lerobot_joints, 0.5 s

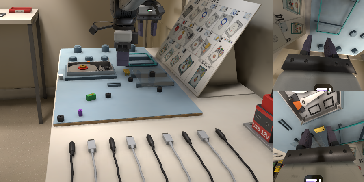R joints 23 2 -116 79 22 -68 -72, 91 59 59, 0 0 -100, -2 100 0, 46. L joints -11 45 -52 108 17 -66 -21, 171 250 114, 0 0 -100, -97 -22 0, 39. Torso joints 672. Base. Camera 144 -859 347, 0 92 -40, 100 2 3
{"right_j1.pos": 23.4, "right_j2.pos": 2.0, "right_j3.pos": -116.0, "right_j4.pos": 79.1, "right_j5.pos": 21.7, "right_j6.pos": -68.3, "right_j7.pos": -71.7, "right_grip.pos": 49, "left_j1.pos": -11.3, "left_j2.pos": 44.6, "left_j3.pos": -52.0, "left_j4.pos": 108.3, "left_j5.pos": 17.3, "left_j6.pos": -65.7, "left_j7.pos": -21.4, "left_grip.pos": 42, "t1.pos": 671.7, "forward.pos": 0.0, "left.pos": 0.0, "turn_left.pos": 0.0}

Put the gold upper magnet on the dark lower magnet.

{"right_j1.pos": 25.1, "right_j2.pos": 0.7, "right_j3.pos": -119.8, "right_j4.pos": 77.6, "right_j5.pos": 23.3, "right_j6.pos": -65.9, "right_j7.pos": -80.7, "right_grip.pos": 49, "left_j1.pos": -11.3, "left_j2.pos": 44.6, "left_j3.pos": -52.0, "left_j4.pos": 108.3, "left_j5.pos": 17.3, "left_j6.pos": -65.7, "left_j7.pos": -21.4, "left_grip.pos": 42, "t1.pos": 671.7, "forward.pos": 0.1, "left.pos": -0.1, "turn_left.pos": 0.0}
